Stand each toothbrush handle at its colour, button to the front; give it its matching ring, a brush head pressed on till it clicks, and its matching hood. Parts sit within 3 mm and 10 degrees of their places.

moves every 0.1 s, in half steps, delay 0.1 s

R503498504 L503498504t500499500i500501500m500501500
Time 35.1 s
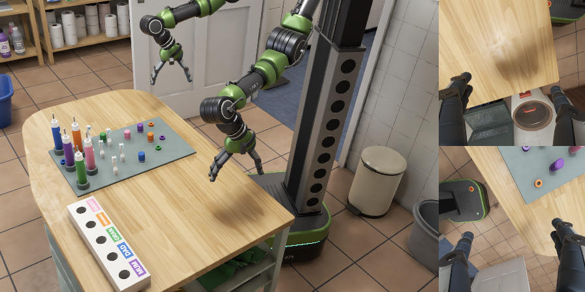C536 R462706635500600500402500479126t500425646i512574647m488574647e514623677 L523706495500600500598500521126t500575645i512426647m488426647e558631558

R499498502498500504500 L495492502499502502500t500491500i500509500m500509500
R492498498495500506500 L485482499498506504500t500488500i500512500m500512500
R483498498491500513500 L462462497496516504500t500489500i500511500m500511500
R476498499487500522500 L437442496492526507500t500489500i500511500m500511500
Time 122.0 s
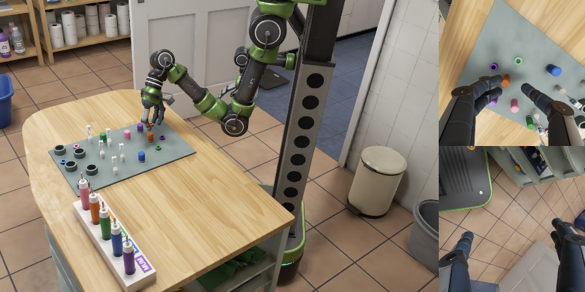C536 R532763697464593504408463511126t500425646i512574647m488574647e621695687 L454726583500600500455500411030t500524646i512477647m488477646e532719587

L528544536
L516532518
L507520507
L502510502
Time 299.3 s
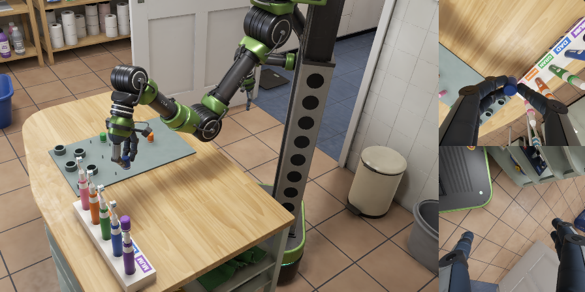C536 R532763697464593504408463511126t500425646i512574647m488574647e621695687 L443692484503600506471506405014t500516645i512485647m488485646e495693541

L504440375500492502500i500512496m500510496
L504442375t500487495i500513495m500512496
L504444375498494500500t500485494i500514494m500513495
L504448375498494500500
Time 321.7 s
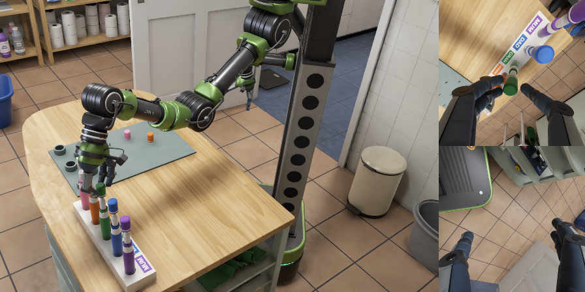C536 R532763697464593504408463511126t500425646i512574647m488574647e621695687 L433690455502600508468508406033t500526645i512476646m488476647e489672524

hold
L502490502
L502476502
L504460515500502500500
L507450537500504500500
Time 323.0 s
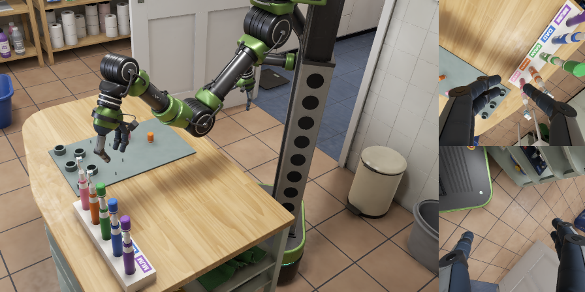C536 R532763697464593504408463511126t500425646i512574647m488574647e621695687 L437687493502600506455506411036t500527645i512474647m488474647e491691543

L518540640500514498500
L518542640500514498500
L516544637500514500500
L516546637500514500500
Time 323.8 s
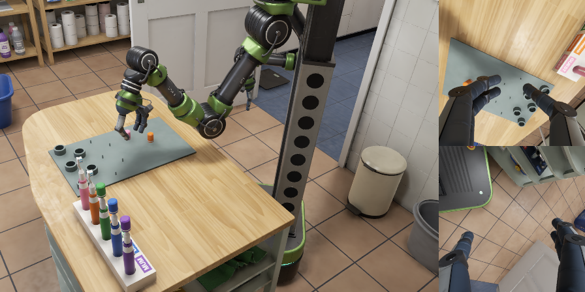C536 R532763697464593504408463511126t500425646i512574647m488574647e621695687 L441701536503600505442505419036t500527645i512474646m488474647e504710570

L517556631500514500500
L517558629500514500500
L515560629500514500500
L516562625500512500500
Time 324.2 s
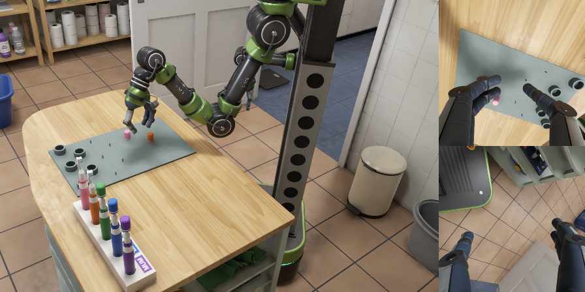C536 R532763697464593504408463511126t500425646i512574647m488574647e621695687 L444712561503600504435505424036t500527645i512474647m488474647e515715581

L515564619500512500500
L514564605500510500500
L511558582502508500500
L507550555502506500500
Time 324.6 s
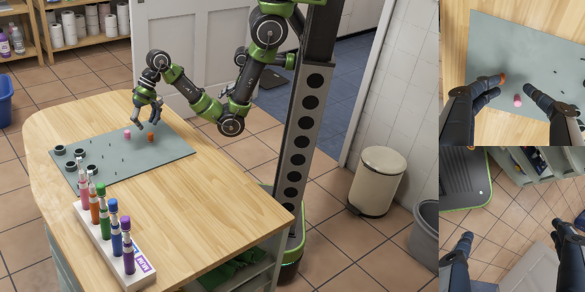C536 R532763697464593504408463511126t500425646i512574647m488574647e621695687 L446723579504600503430505428036t500527645i512474646m488474647e525718586

L504538533
L502526514
hold
hold
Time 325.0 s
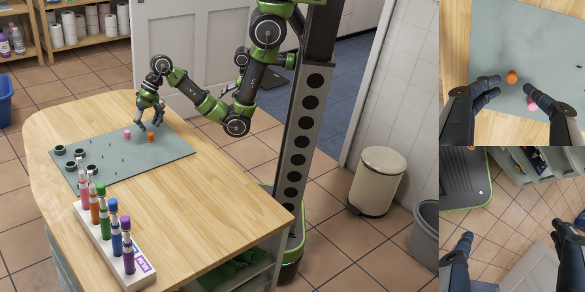C536 R532763697464593504408463511126t500425646i512574647m488574647e621695687 L447728583504600504429505430036t500527645i512474647m488474647e529719586

hold
L502500500
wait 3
L500500500
L500500498
L498502498
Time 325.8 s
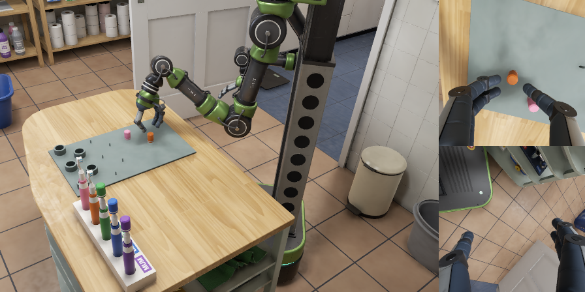C536 R532763697464593504408463511126t500425646i512574647m488574647e621695687 L447728583504600504429505430036t500527645i512474646m488474647e529719586

hold
L500500498
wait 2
L502508500t500499500i500501500m500502500
L500520502t500494499i500505499m500506499
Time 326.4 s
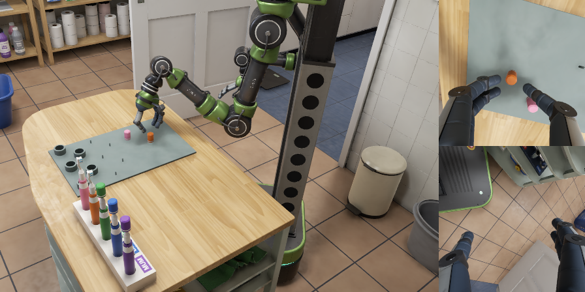C536 R532763697464593504408463511126t500425646i512574647m488574647e621695687 L447728583504600504429505430036t500527645i512474647m488474647e529719586

L500536502t500499500i500501500m500502500
L500544500t500493498i500506498m500506498
L500540500t500500501i500501501m500500501
L500532500t500495499i500503499m500504499
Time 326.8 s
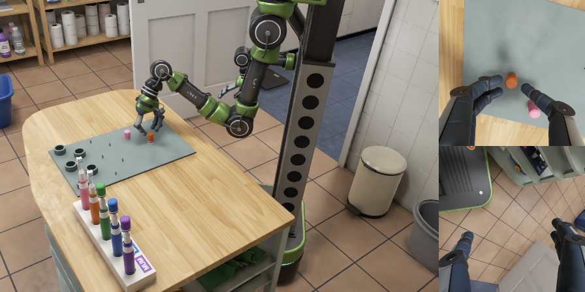C536 R532763697464593504408463511126t500425646i512574647m488574647e621695687 L446735583504600504429506430026t500522644i512478646m488479646e532719586

L502520500t500502501i500498501m500498501
Li500499501
L500504500i500499501
hold
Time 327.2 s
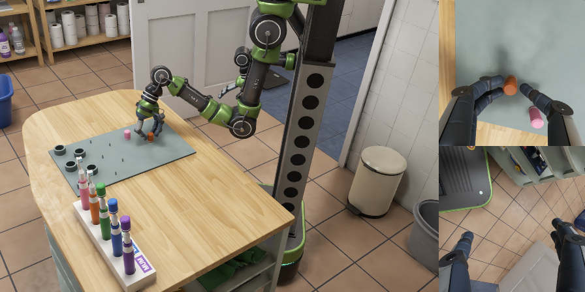C536 R532763697464593504408463511126t500425646i512574647m488574647e621695687 L446738583504600504429506430028t500523645i512477647m488478647e533719586

Lt500497500i500504500m500504500
Lt500496500i500505500m500505500
Lt500496500i500505500m500505500
Lt500496500i500505500m500505500
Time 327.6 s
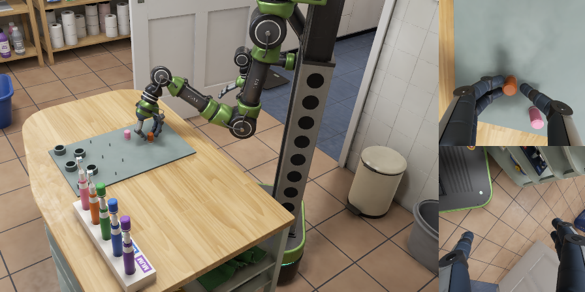C536 R532763697464593504408463511126t500425646i512574647m488574647e621695687 L446738583504600504429506430021t500520645i512482647m488482647e533719586

Lt500496500i500505500m500505500
Lt500496500i500505500m500505500
Lt500499500i500501500m500501500
Lt500493497i500505497m500505497
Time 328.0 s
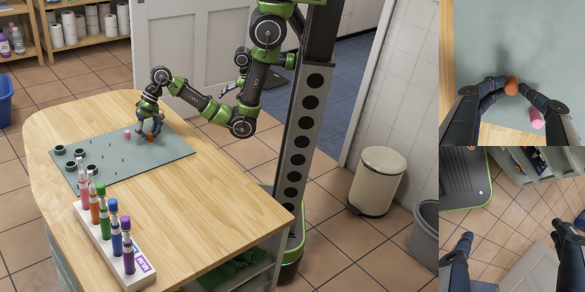C536 R532763697464593504408463511126t500425646i512574647m488574647e621695687 L446738583504600504429505430017t500518646i512484647m488485647e533719586

Lt500487494i500510495m500510495
Lt500483492i500513494m500513494
Lt500485493
Lt500486494i500512496m500513495
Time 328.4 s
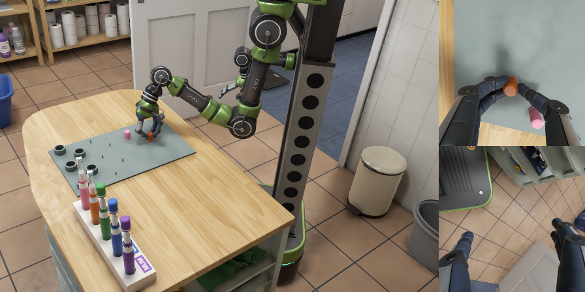C536 R532763697464593504408463511126t500425646i512574647m488574647e621695687 L446738583504600504429505430013t500516644i512486646m488486646e533719586

hold
hold
L502486498
L501468492
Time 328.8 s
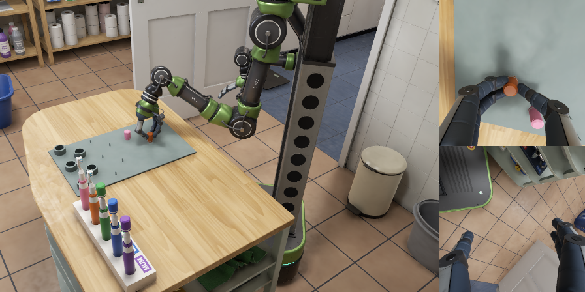C536 R532763697464593504408463511126t500425646i512574647m488574647e621695687 L446737583504600504429506430013t500516644i512486646m488486646e533719586

L494444467500496500500
L488428440500492500500
L483420413500488500500
L479418396500486500500
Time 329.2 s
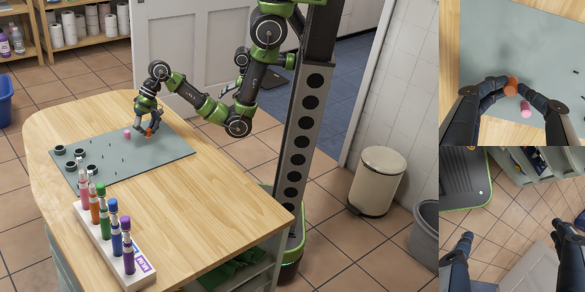C536 R532763697464593504408463511126t500425646i512574647m488574647e621695687 L445727575504600504432506427013t500516644i512486646m488486646e526718585

L479420386500486500500
L477422382500484500500
L478426380500484500500
L476428380498484500500
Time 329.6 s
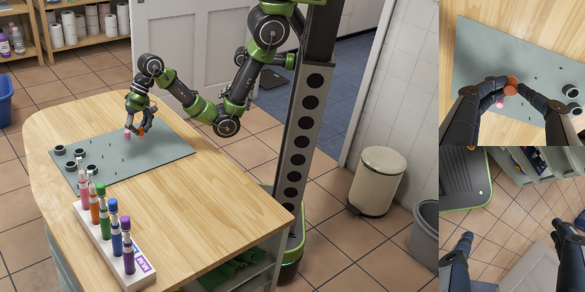C536 R532763697464593504408463511126t500425646i512574647m488574647e621695687 L440713553503600505440506421013t500516644i512486646m488486646e513715579

L476430378498484500500
L476430378498484500500
L478432378500484500500
L478434376500484500500
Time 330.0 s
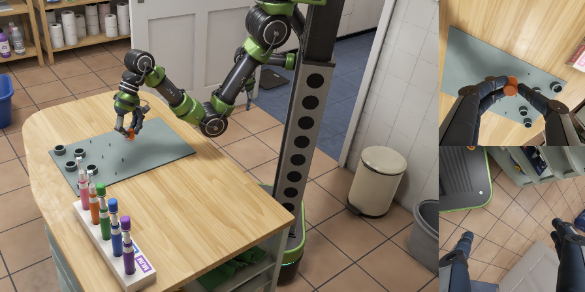C536 R532763697464593504408463511126t500425646i512574647m488574647e621695687 L436703535503600505446506416013t500516644i512486646m488486646e500707568

L476436376500484502500
L476436376500484502500
L476438376498484502500
L476438374498482500500
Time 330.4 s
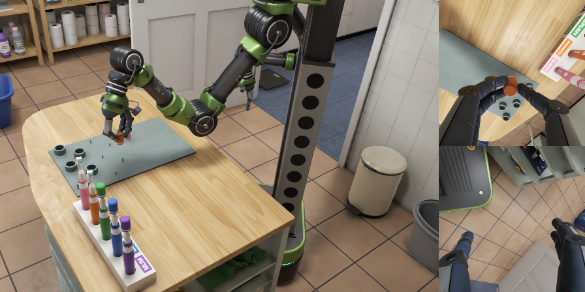C536 R532763697464593504408463511126t500425646i512574647m488574647e621695687 L431691511502600506455506411013t500516644i512486646m488486646e491697555

L476440374498482500500
L477442372500482500500
L477446372500484502500
L477450372500484502500
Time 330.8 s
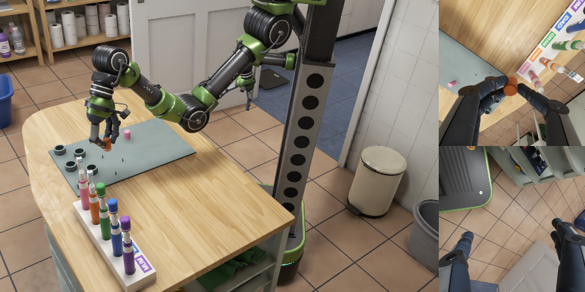C536 R532763697464593504408463511126t500425646i512574647m488574647e621695687 L427683492502600507464507407013t500516644i512486646m488486646e484684542

L478458380498484502500
L480470392498484502500
L485488417498488502500
L489506444
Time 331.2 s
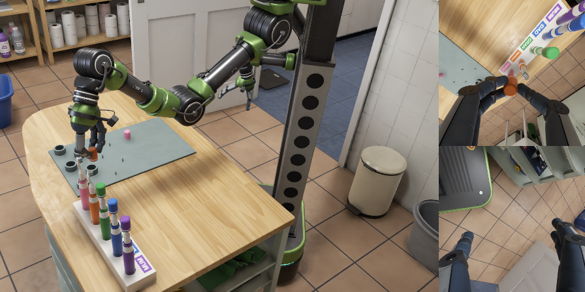C536 R532763697464593504408463511126t500425646i512574647m488574647e621695687 L423678471501600507473507404013t500516644i512486646m488486646e481671531

L496514471
L499512490498498500500
hold
hold
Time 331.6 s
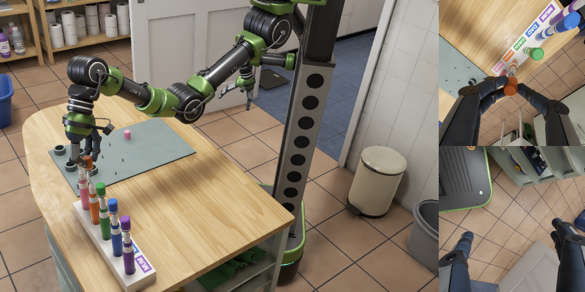C536 R532763697464593504408463511126t500425646i512574647m488574647e621695687 L423680469502600507474507404013t500516644i512486646m488486646e481669530

L502498502500500502500
hold
hold
hold
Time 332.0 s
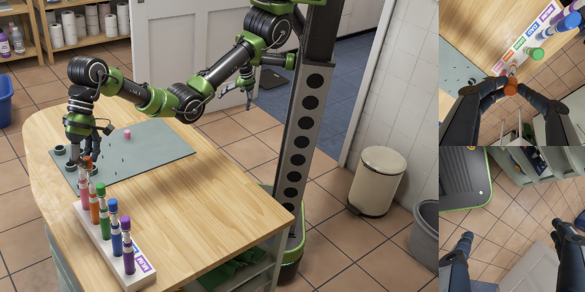C536 R532763697464593504408463511126t500425646i512574647m488574647e621695687 L423680469501600507474507404013t500516644i512486646m488486646e482670530

hold
hold
L503496504
hold
Lt500487496i500513495m500514495
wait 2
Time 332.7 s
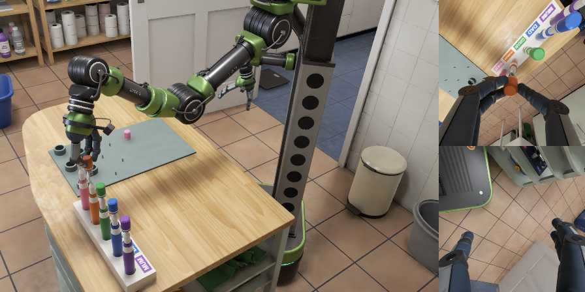C536 R532763697464593504408463511126t500425646i512574647m488574647e621695687 L423680469501600506474506404013t500516645i512486646m488486646e482670530

hold
Lt500485494i500511495
hold
hold
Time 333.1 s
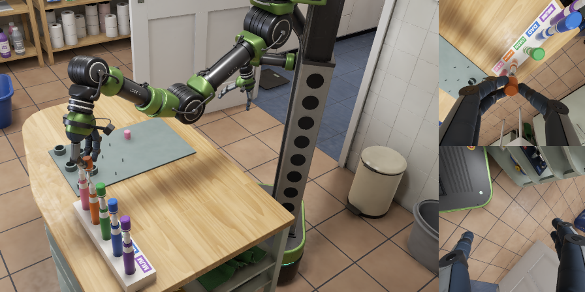C536 R532763697464593504408463511126t500425646i512574647m488574647e621695687 L423680469501600507474507404013t500517645i512487646m488486646e482670530

hold
L504498503498500500500
L504498503496500499500
L504502503
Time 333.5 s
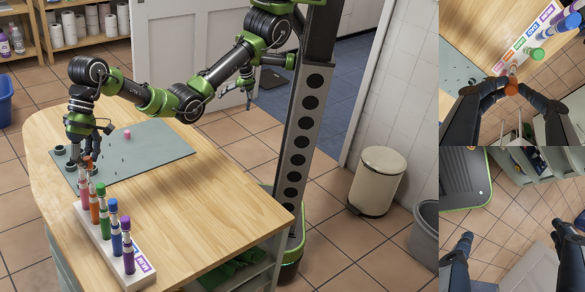C536 R532763697464593504408463511126t500425646i512574647m488574647e621695687 L423680469501600505474505404013t500517645i512487646m488486646e482670530

L504506503
L504510503498500500500
L504512503
L502512502
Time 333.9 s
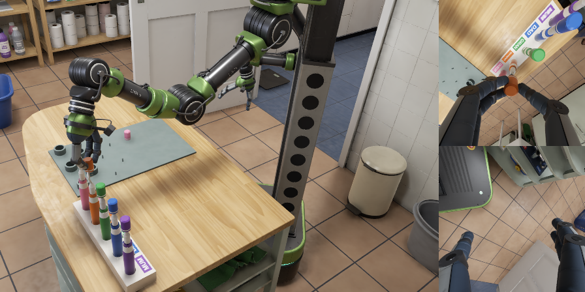C536 R532763697464593504408463511126t500425646i512574647m488574647e621695687 L423682469501600504474505404013t500517645i512487646m488486646e482672531

L502510502
L502510502
L502512502
L502514502
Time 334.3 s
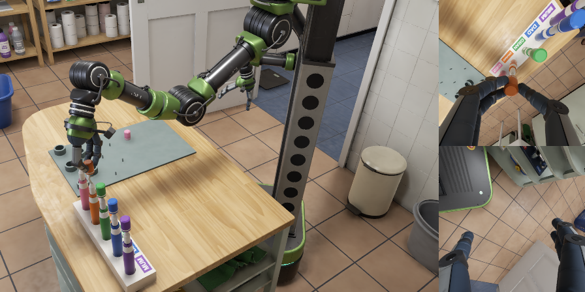C536 R532763697464593504408463511126t500425646i512574647m488574647e621695687 L423684469501600504474504404013t500517645i512487646m488486646e482673532

L502514502
L504514503
L504514503
L502516502
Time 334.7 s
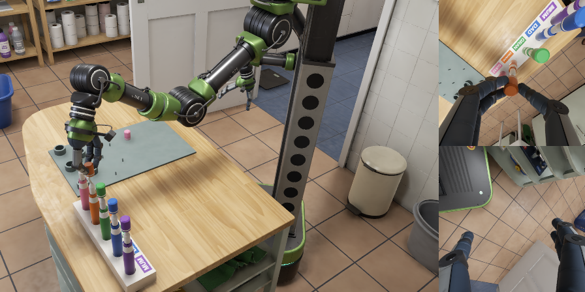C536 R532763697464593504408463511126t500425646i512574647m488574647e621695687 L423686469501600504474504404013t500517645i512487646m488486646e483674532

L502516500
L502516502
L504514503
L504514503
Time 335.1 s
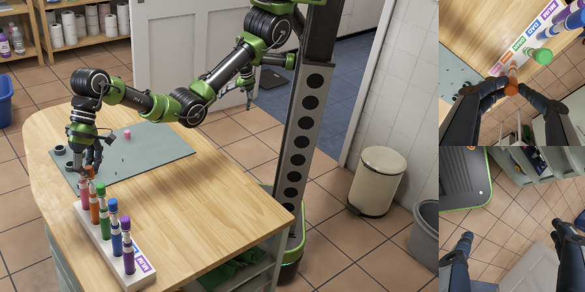C536 R532763697464593504408463511126t500425646i512574647m488574647e621695687 L423689469501600504474504404013t500517645i512487646m488486646e483675532

L502514502
L502512500
hold
hold
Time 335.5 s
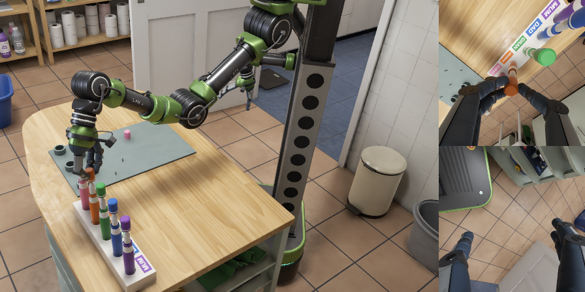C536 R532763697464593504408463511126t500425646i512574647m488574647e621695687 L423690469501600504474504404013t500517645i512487646m488486646e484676533

L504502503i500510497
hold
hold
hold
L502500500t500488495i500509497m500510496
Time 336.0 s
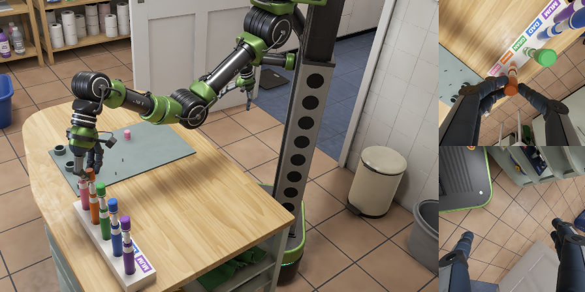C536 R532763697464593504408463511126t500425646i512574647m488574647e621695687 L423690469501600504474504404013t500516645i512486646m488486646e484676533

L502498500t500495499i500503499m500504499
Lt500501500i500499500m500499500
L504498503t500502500i500498500m500498500
L504498503t500503500i500497500m500497500
Lt500504500i500496500m500496500
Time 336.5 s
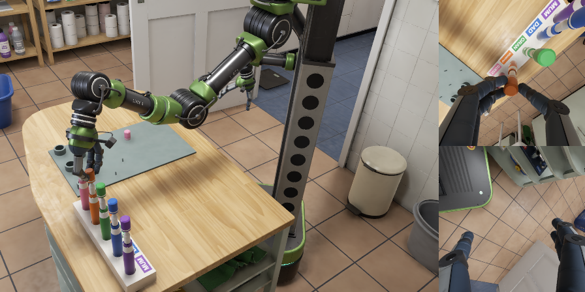C536 R532763697464593504408463511126t500425646i512574647m488574647e621695687 L423690469501600504474505404019t500519645i512484646m488484647e484676533

Lt500509500i500490500m500489500
Lt500507500m500491500
Lt500504500i500494500m500494500
hold
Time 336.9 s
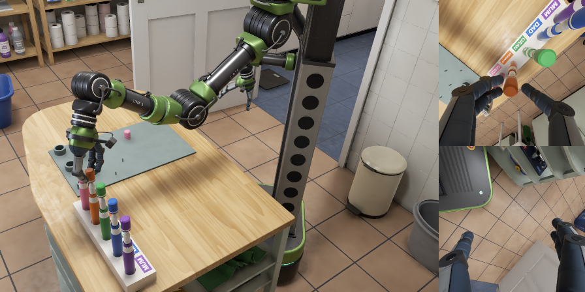C536 R532763697464593504408463511126t500425646i512574647m488574647e621695687 L423690469501600504474505404036t500527645i512475646m488474647e484676533

hold
L502494502
L502482502
L503468506
L503454525500502500500
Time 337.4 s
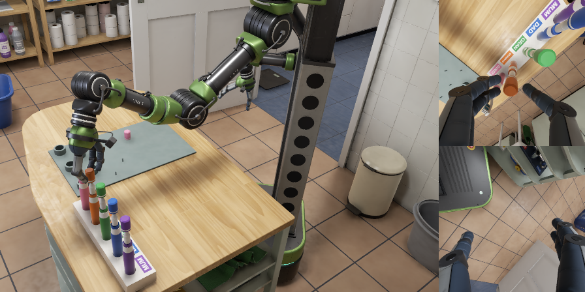C536 R532763697464593504408463511126t500425646i512574647m488574647e621695687 L423688469501600504474504404036t500527645i512474646m488474647e484675533

L503450553500504500500
L502464589500508500500
L504486620500510500500
L504510636500512500500
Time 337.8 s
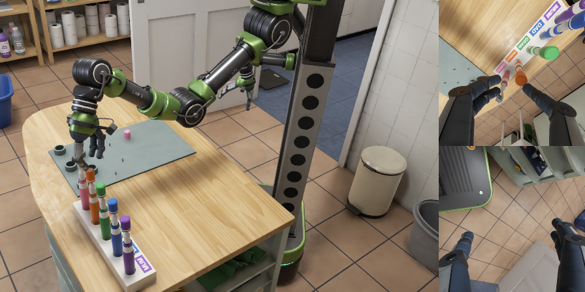C536 R532763697464593504408463511126t500425646i512574647m488574647e621695687 L423683478501600504471504404036t500527645i512474646m488474647e482678537

L504522640500514500500
L504532640502514500500
L506536640502512498500
L506540638502512498500
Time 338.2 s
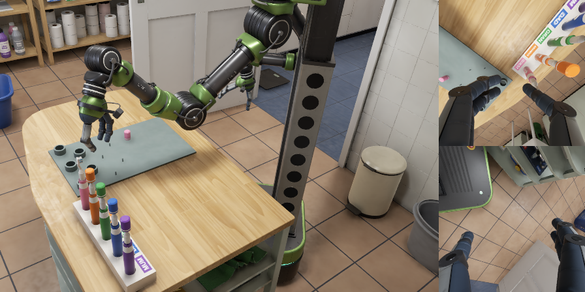C536 R532763697464593504408463511126t500425646i512574647m488574647e621695687 L423686501501600504464504407036t500527645i512474646m488474647e484689550

L506542638502512498500
L504546636502512500500
L504548636502512500500
L504550634500512500500
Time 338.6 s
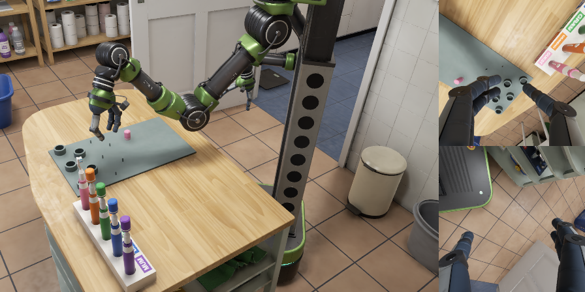C536 R532763697464593504408463511126t500425646i512574647m488574647e621695687 L424695527502600504457504410036t500527645i512474646m488474647e488698563

L504552634500512498500
L505556632500512500500
L505558632502512500500
L505560630502512500500
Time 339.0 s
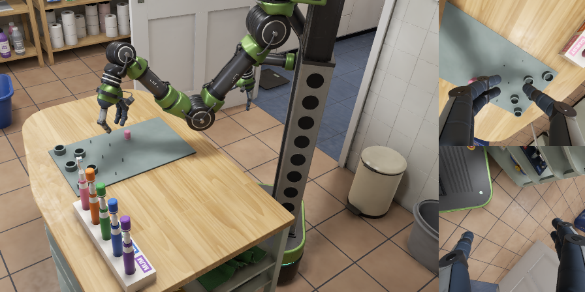C536 R532763697464593504408463511126t500425646i512574647m488574647e621695687 L424703547502600504451504413036t500527645i512474646m488474647e495705575

L505562628502512500500
L504564626502512500500
L504566622500512500500
L504568609500510500500
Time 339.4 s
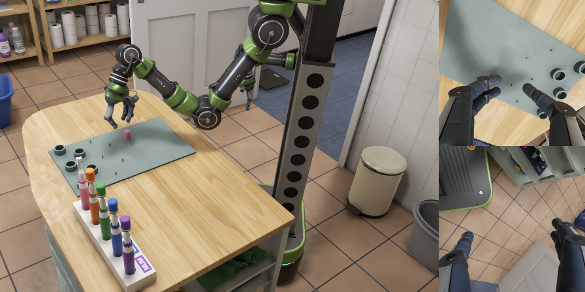C536 R532763697464593504408463511126t500425646i512574647m488574647e621695687 L424715571503600504444505417036t500527645i512474646m488474647e502710584

L504566593500508500500
L503558569502506500500
L502546545
L501532522
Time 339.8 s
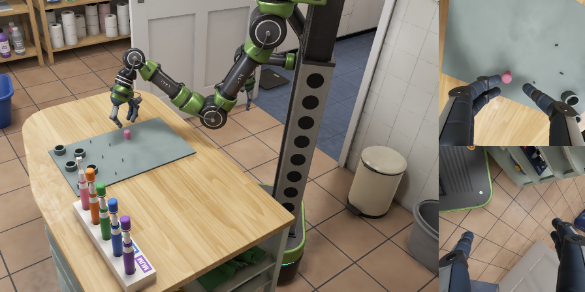C536 R532763697464593504408463511126t500425646i512574647m488574647e621695687 L425726584503600504441505419036t500527645i512474646m488474647e508712589

L501518508
L502508502
hold
hold
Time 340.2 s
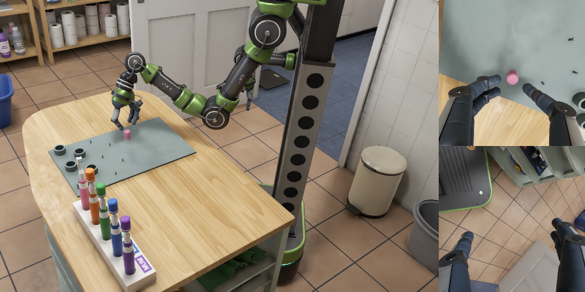C536 R532763697464593504408463511126t500425646i512574647m488574647e621695687 L425728585503600504441505419036t500527645i512474646m488474647e509713589

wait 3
L500498498
L501500496
hold
hold
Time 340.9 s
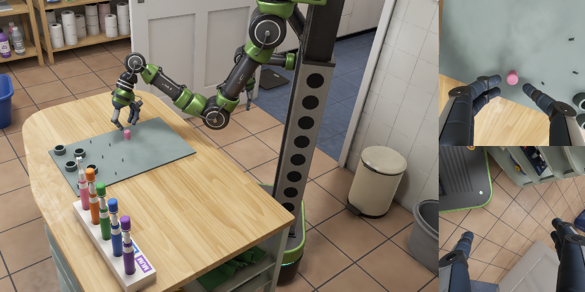C536 R532763697464593504408463511126t500425646i512574647m488574647e621695687 L424729585503600504441505419036t500527645i512474646m488474647e509713589

hold
L502508500t500497500i500503500m500504500
L500518498t500496499m500503499
L500534498t500498500m500503500
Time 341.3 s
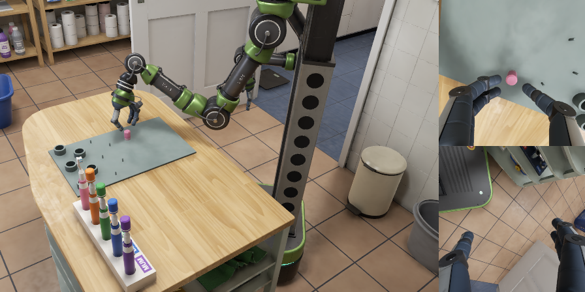C536 R532763697464593504408463511126t500425646i512574647m488574647e621695687 L424730585503600504441505419031t500524645i512476646m488477646e509713589

L500542498t500496499i500503499m500504499
L500540498t500490497i500508498m500508498
L500530500t500498500i500502500m500502500
L502518500t500504502i500498501m500497501
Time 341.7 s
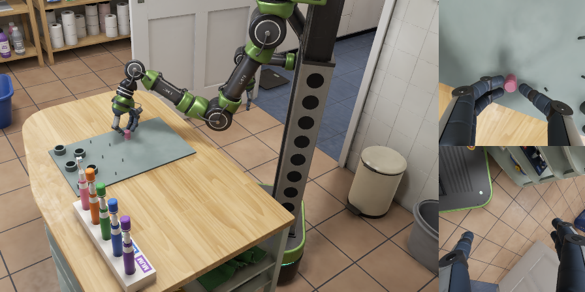C536 R532763697464593504408463511126t500425646i512574647m488574647e621695687 L424737585503600504441505419021t500519644i512481646m488481646e511714588

L502510500t500506502
hold
hold
hold
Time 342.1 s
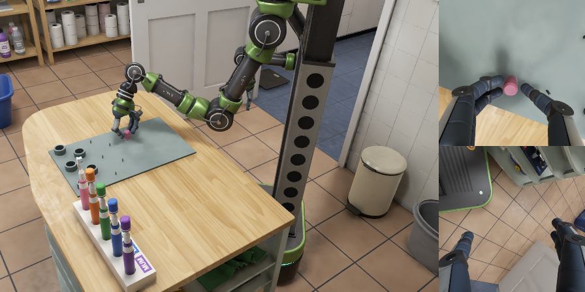C536 R532763697464593504408463511126t500425646i512574647m488574647e621695687 L424738585503600504441505419029t500524645i512478646m488477646e512714588

Lt500495500i500505500m500504500
hold
Lt500495500m500505500
Lt500495500i500505500m500505500
Lt500495500i500505500m500505500
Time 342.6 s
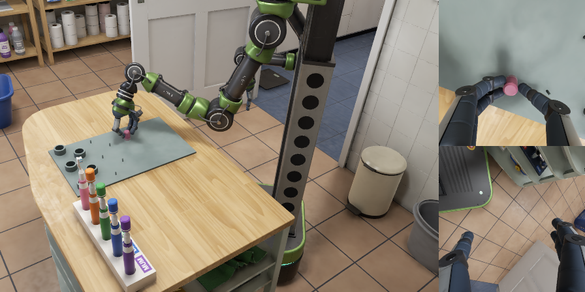C536 R532763697464593504408463511126t500425646i512574647m488574647e621695687 L424738585503600504441505419018t500518646i512483647m488483647e512714588

Lt500501500i500505500m500505500
Lt500497499i500502499m500502499
Lt500489496i500506497m500506497
Lt500482493i500510496m500510496
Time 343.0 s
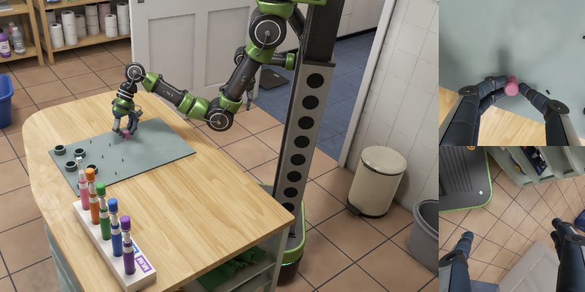C536 R532763697464593504408463511126t500425646i512574647m488574647e621695687 L424738585503600504441505419016t500517645i512485646m488484646e512714588

Lt500483492i500512495m500512495
Lt500484493i500513495m500513495
Li500514495
hold
